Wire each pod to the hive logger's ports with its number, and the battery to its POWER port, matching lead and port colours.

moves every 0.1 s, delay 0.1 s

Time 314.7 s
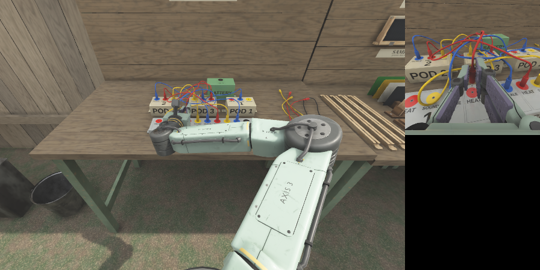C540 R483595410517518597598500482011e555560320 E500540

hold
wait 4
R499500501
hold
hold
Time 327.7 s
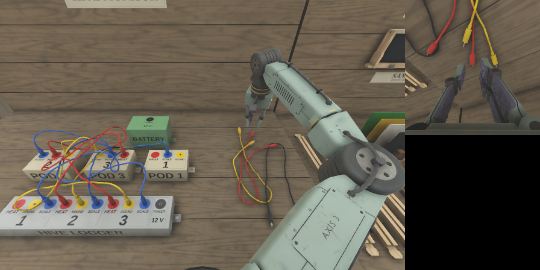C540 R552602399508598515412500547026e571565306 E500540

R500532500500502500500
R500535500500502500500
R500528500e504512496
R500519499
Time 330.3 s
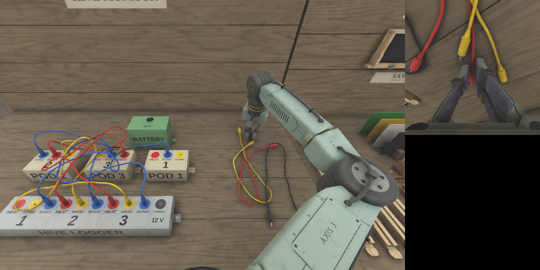C540 R552618399509598515413500549011e573573304 E500540

R498456493e499477497
R496446488501497500500e501472492
R495443484506489498500e508474481
R495446481510480497500
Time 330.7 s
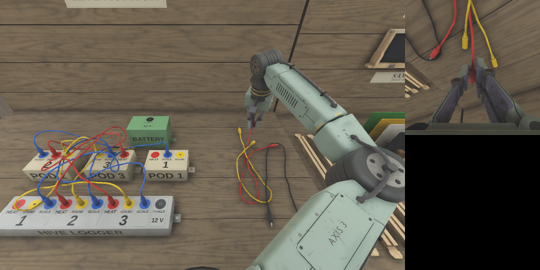C540 R551599395508598518411499545011e573565303 E500540

R495448480512476495500
R495448481512475494500
R495450481512476493500e511489472
R495450480513477492500e510488471
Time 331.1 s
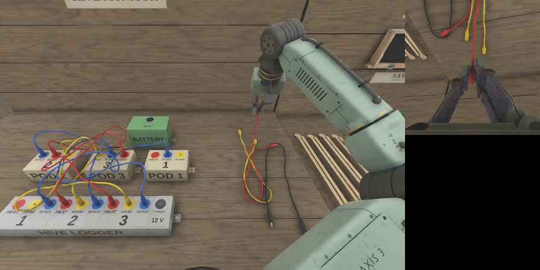C540 R548576387507592538401502512011e579559291 E500540

R495449480514477490500e509491472
R495449481513478489500e507493476
R495451482513479488500e505494479
R496452482513479487500e504495482
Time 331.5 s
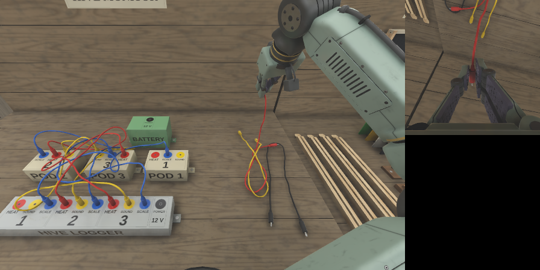C540 R546554378504582557404518481011e583554279 E500540

R496452482514480486500e504496482
R496451483515481485500e503496484
R495452484514482483500e502496487
R496453485514483483500e501496489
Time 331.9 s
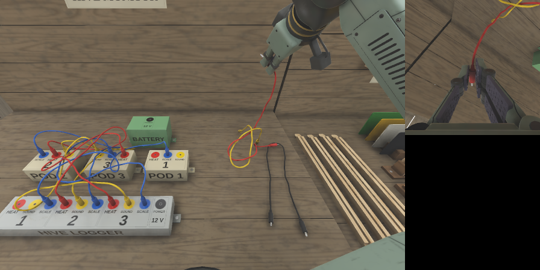C540 R544533370501567574419544461011e584552271 E500540

R496454486515484482500e501497490
R497453486515485481500e501497491
R497454487515486481500e500497494
R497453487516487480500e500497495
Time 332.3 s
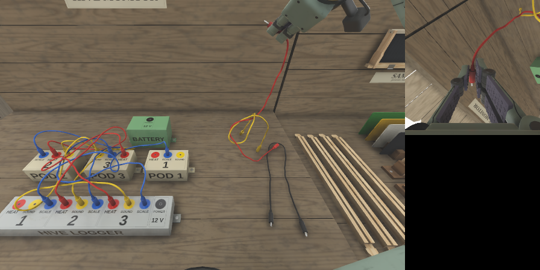C540 R543513364498550587445572457011e585550267 E500540

R497456489516489480500e500497496
R497455489516490478500e499496498
R498457490516491478500e499497498
R498457490516492478500e499497499
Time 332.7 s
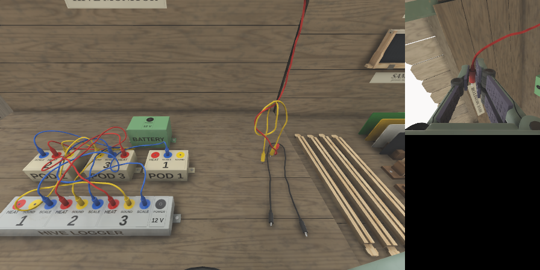C540 R541493359496530595478593470011e584549265 E500540

R499457490516494478500e499497500
R498457491517495478500e499498501
R498458492517496477500e499498501
R499458493517497477500e498496502
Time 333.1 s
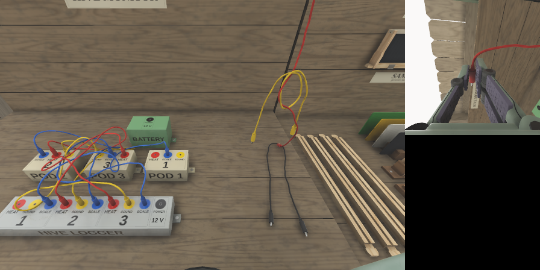C540 R541475355493508599512599493011e584547265 E500540

R499460493517499477500e498496502
R499461493517500477500e499498503
R499461494518502477500e499499504
R500462495518503478500e498498504
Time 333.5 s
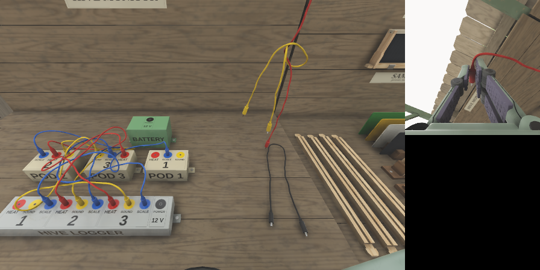C540 R540458352491487599545588516011e583545266 E500540

R499464495517504478500e498498504
R500464496518505478500e498497505
R500465496518506479500
R501467496518508479500
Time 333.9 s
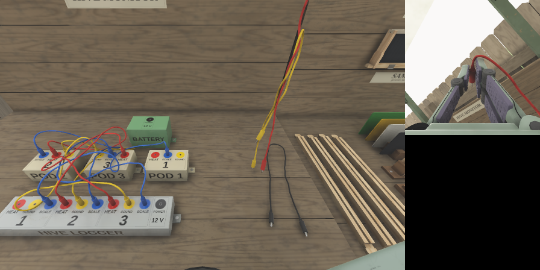C540 R540442350489465593571562532011e582543268 E500540

R501468497518510479500
R500470498518510480500
R500472498518511481500
R500474497518512483500
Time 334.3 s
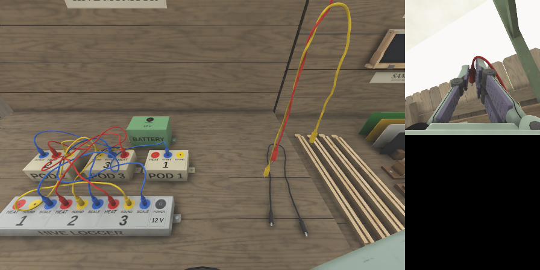C540 R540428349488445583590528532011e581542270 E500540

R501478498516512485500
R501482498513510487500
R501482497509507492500
R502480497505504496500
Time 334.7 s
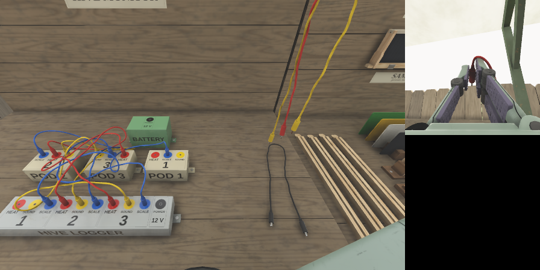C540 R541419348487431571598502520011e579541273 E500540

R501486497
hold
hold
hold
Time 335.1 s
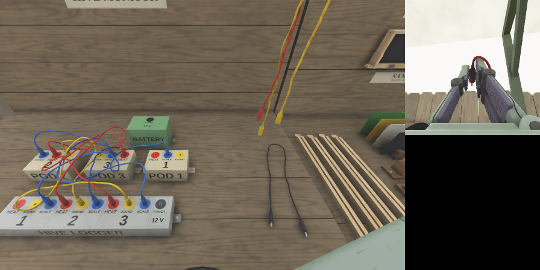C540 R541415347487430570598500518011e578538272 E500540

hold
hold
hold
hold
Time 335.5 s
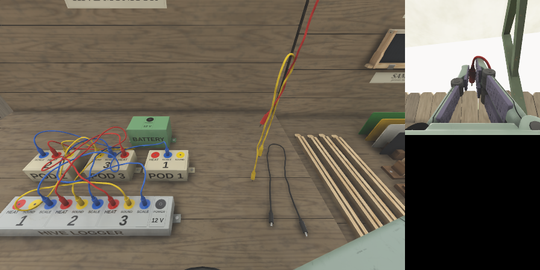C540 R541415347487430570598500518011e578538272 E500540

hold
hold
hold
hold
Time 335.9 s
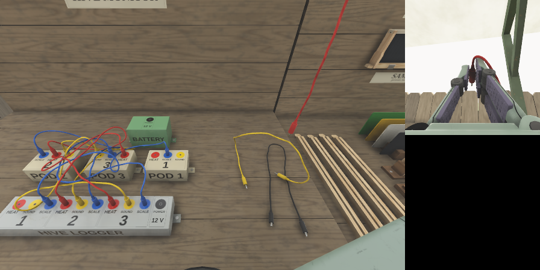C540 R541415347487430570598500518011e578538272 E500540

hold
hold
hold
hold
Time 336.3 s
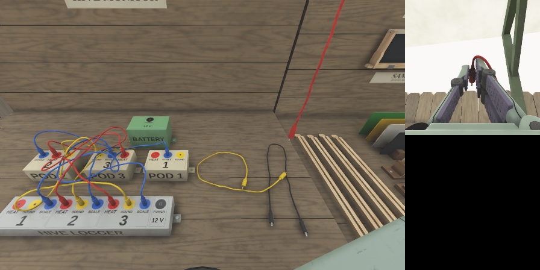C540 R541415347487430570598500518011e578538272 E500540

hold
hold
hold
hold
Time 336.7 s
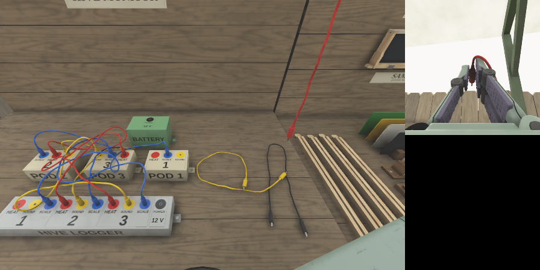C540 R541415347487430570598500518011e578538272 E500540

hold
hold
hold
hold
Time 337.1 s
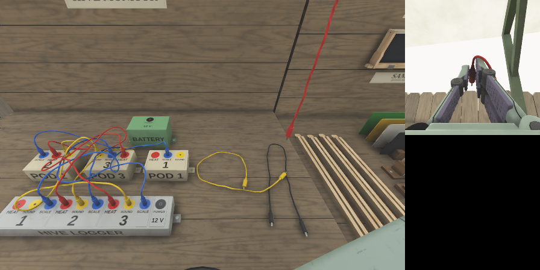C540 R541415347487430570598500518011e578538272 E500540

hold
hold
hold
hold
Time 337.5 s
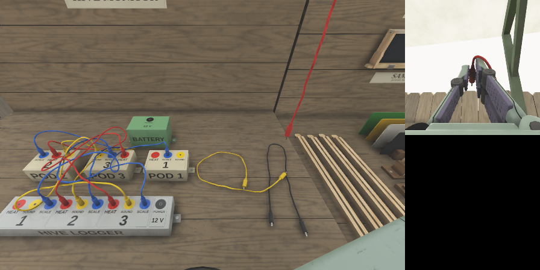C540 R541415347487430570598500518011e578538272 E500540

hold
hold
hold
hold
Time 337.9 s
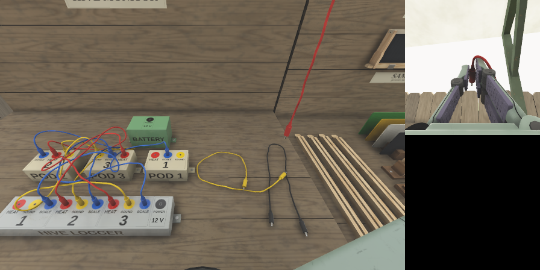C540 R541415347487430570598500518011e578538272 E500540

hold
hold
hold
hold
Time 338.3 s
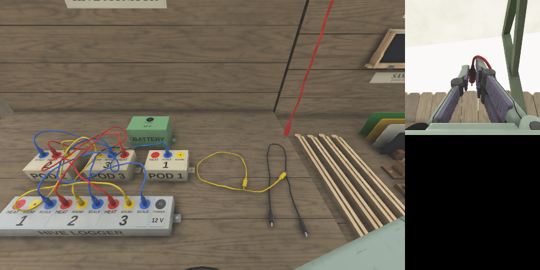C540 R541415347487430570598500518011e578538272 E500540

hold
hold
hold
hold
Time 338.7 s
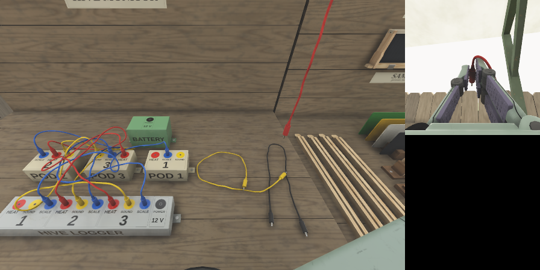C540 R541415347487430570598500518011e578538272 E500540

hold
hold
hold
R492500510
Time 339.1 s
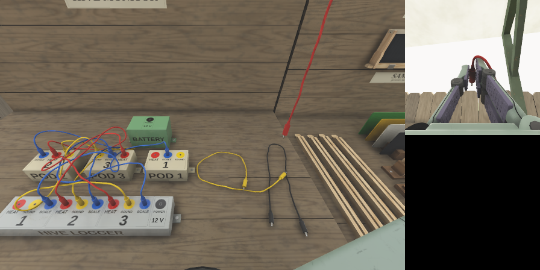C540 R541415347487430570598500518011e578538272 E500540

R484500521500498502500
R474501533500496504500
R467503541499495505500
R463505545499495505500
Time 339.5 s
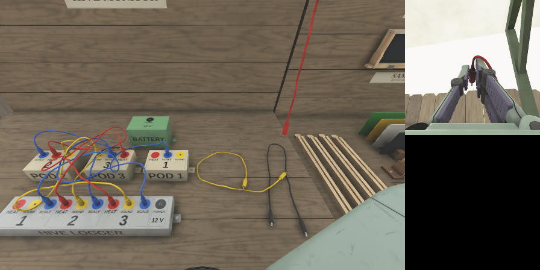C540 R533415357487429570598504522011e575537281 E500540

R464508545498495505500
R467512542495493502500
R470517539491491498500
R476520531489491495500e496489496
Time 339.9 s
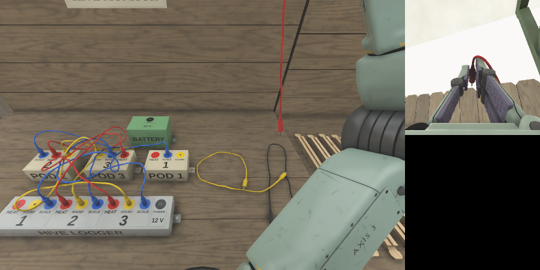C540 R518419376484433572595510530011e565537298 E500540

R482521524488493492500e499492494
R486525520488494491500e502493491
R487530517488493491500
R489538516488493491500
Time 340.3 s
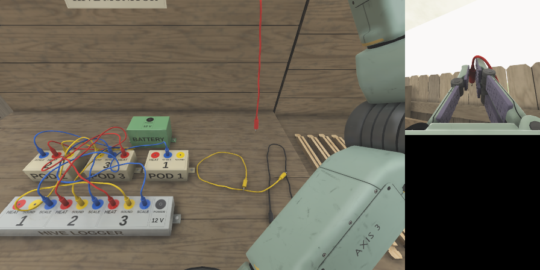C540 R510429386469448580592505539011e564534297 E500540

R490547516487493490500
R491555513488493491500
R494557509490494492500e514525501
R497551505493496494500e514524498
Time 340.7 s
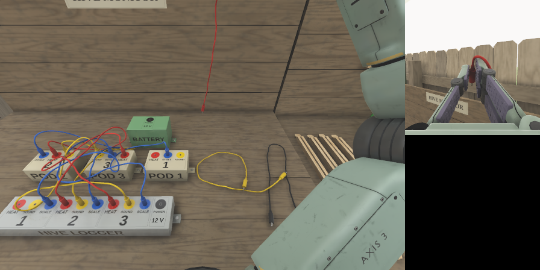C540 R506450392456467583588501547011e568538295 E500540

R498543503495497497500e513522496
R498535501e512520495
R499527501499499499500e509516496
R500516500
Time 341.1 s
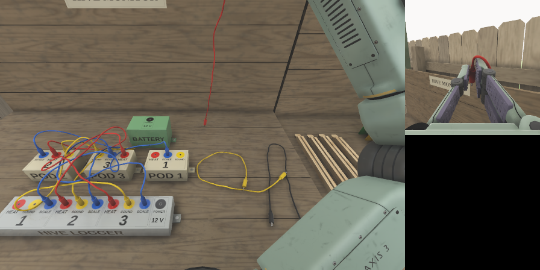C540 R505468393452474583586500550011e574548293 E500540

hold
hold
hold
hold
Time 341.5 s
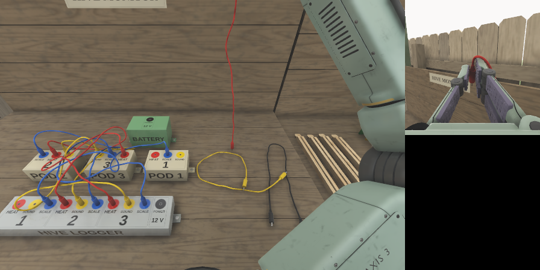C540 R505470393451474583586500550011e575550293 E500540

hold
R498511499
R496525498
R492540497
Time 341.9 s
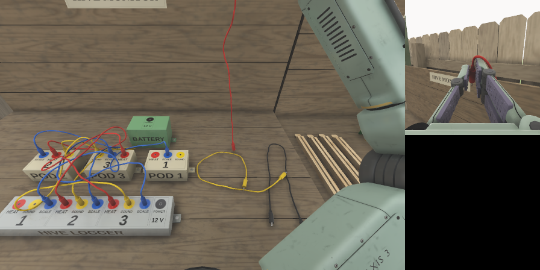C540 R505473393451474583586500550011e576551292 E500540

R488550496
R486554499
R488556504
R495556511496500498500
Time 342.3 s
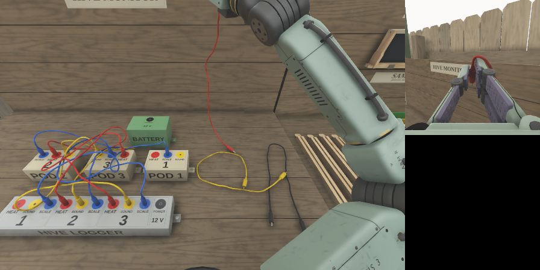C540 R500494392452474583587500550011e580565292 E500540

R502554516493501496500
R508548517492502496500
R511544516492502496500
R511539513493502496500
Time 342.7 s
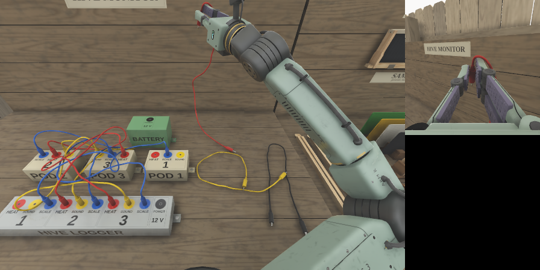C540 R501516399452483586587500549011e581576291 E500540

R510532510495501497500
R506518506497501498500
R502506502
hold
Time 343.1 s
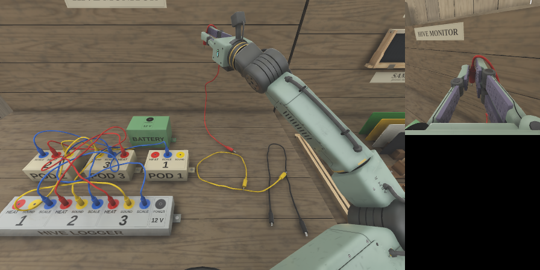C540 R505527402453490588588500547011e583579288 E500540

hold
hold
hold
hold
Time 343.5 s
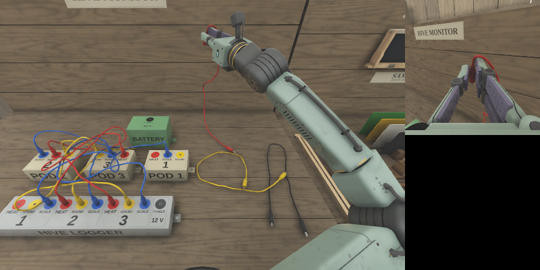C540 R505528402453491588588500547011e583579288 E500540

B498501500
B492506500
B483512500
B474518501
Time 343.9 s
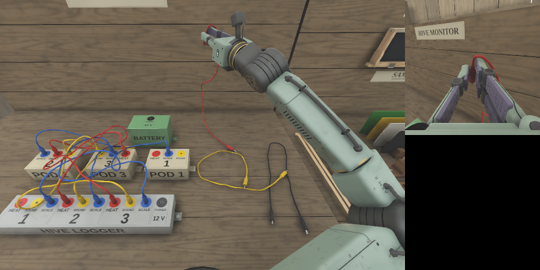C540 R505528402453491588588500547011e583578288 E500540

R499499499500500500500 B466524501
R500500500 B458530501
B453534500
B448536501
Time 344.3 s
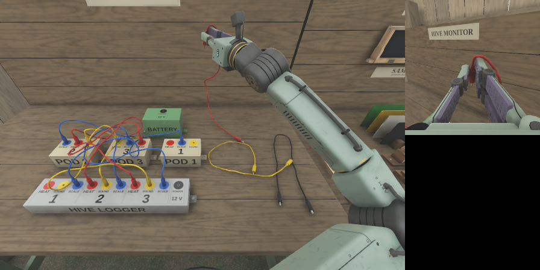C540 R505528402453491588588500547011e585578290 E500540

B447537501
B446538501
B446538501
B449536501
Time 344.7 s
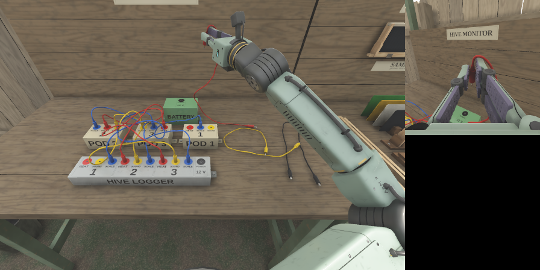C540 R505528402453491588588500547011e585578291 E500540

B452534501
B458530500
B464525500
B472520501
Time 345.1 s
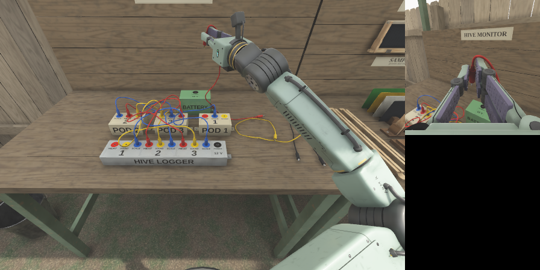C540 R505527402453491588588500547011e584579290 E500540

B480514501
B490507500
hold
hold
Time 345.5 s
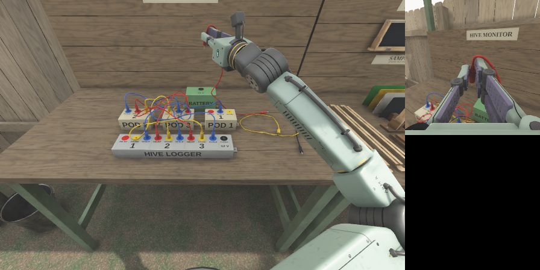C540 R505527402453491588588500547011e583579288 E500540

hold
hold
hold
hold
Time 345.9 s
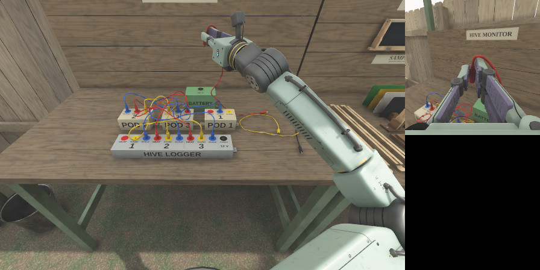C540 R505527402453491588588500547011e583578288 E500540

R505516504498501499500
R510532507495501498500
R514544510494501497500
R516551510493501496500
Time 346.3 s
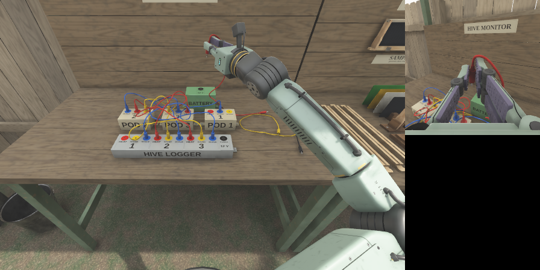C540 R507536404454495589589501546011e583580286 E500540

R514554510492502496500
R512554510492502496500
R510556510492502496500
R508556511493502496500e501506496
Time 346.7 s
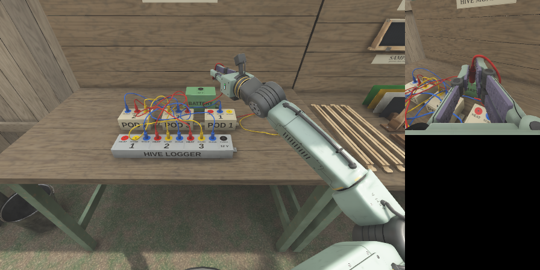C540 R513560409456507590590500544011e585585282 E500540

R503555514493502497500e499503502
R499552516494501497500e498502506
R496545519e495504512
R494535522e492512516
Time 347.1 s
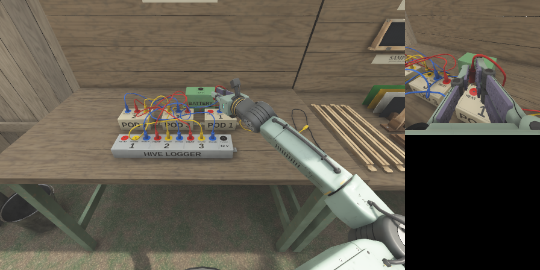C540 R514583415458517589591500542011e584588283 E500540

R491523523e489513521
R491514520e490509519
R495505511
R499501504
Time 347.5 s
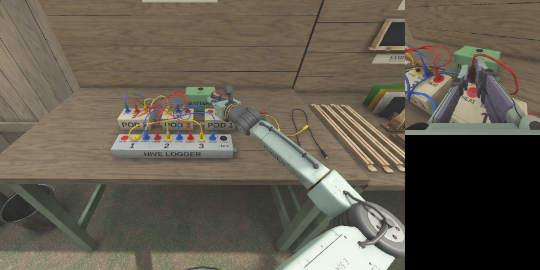C540 R511592424458518589591500542011e581592290 E500540

hold
hold
R500506500500500499500e501500498
R500512500501500498500e501497499
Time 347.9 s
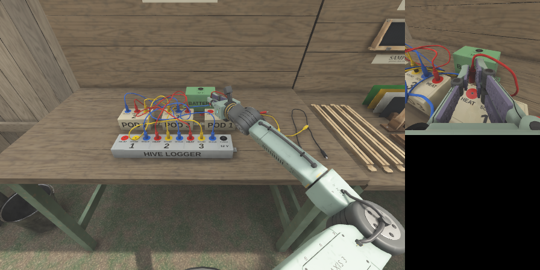C540 R511592424459518589591500542011e580592291 E500540

R500514500e501501498
R500512499500500499500e500506498
R500510499
R500508500
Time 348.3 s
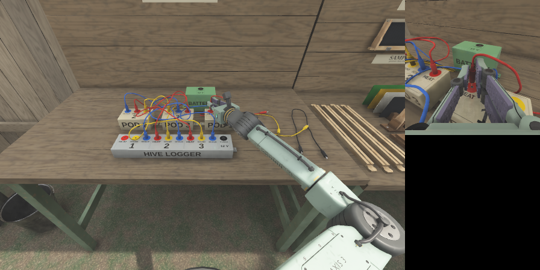C540 R511597424459518589591498542011e580593291 E500540

hold
R500502500
hold
hold
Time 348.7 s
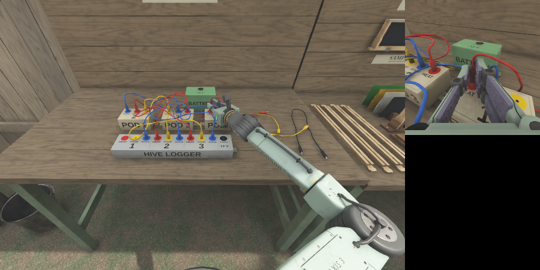C540 R511599424459518589591497542011e580595291 E500540

R500506500499500500500
R500510500498500499500
R499514500496500498500
R500516501495500498500
R500516501
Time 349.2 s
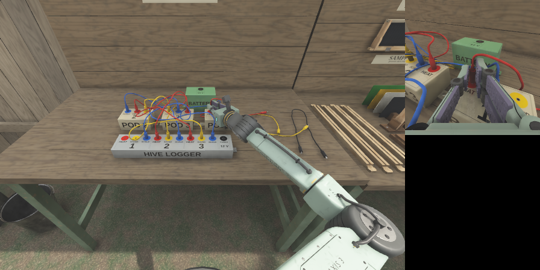C540 R511600424459519589591497542011e580595291 E500540

R500511501
R500505500499500500500
R500499500501500501500
R500498500501500501500
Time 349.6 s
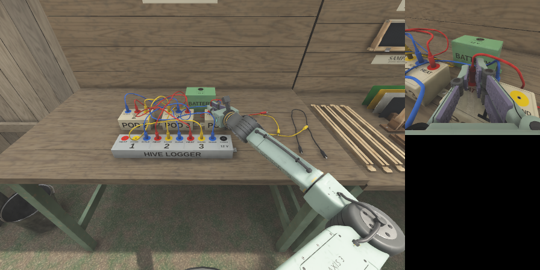C540 R511601425459519589591497542011e580594291 E500540

R500498500501500501500
hold
hold
R500498500501500500515
